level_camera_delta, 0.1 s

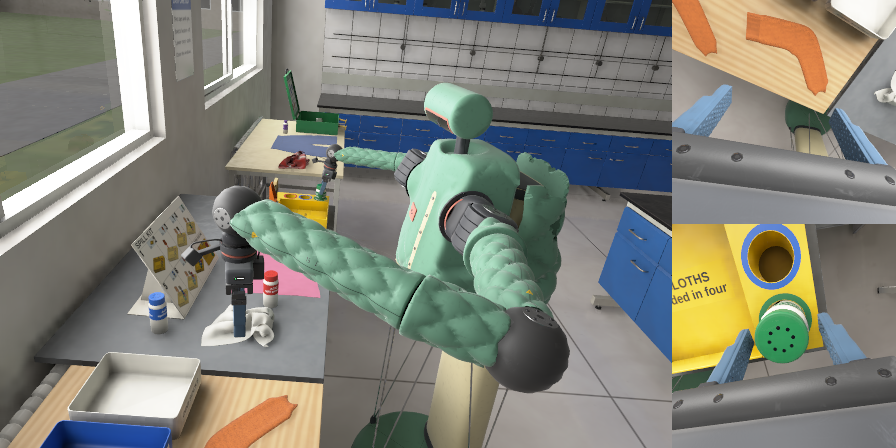R -9 866 2311, -26 97 0, 3 0 100, 73. L -145 542 754, 0 100 0, -19 0 98, 110. Base. Camera 978, 3 42 91, 100 -8 0

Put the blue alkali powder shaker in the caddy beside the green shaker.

R497453473499505499500 L501500500500500500500 B500500500
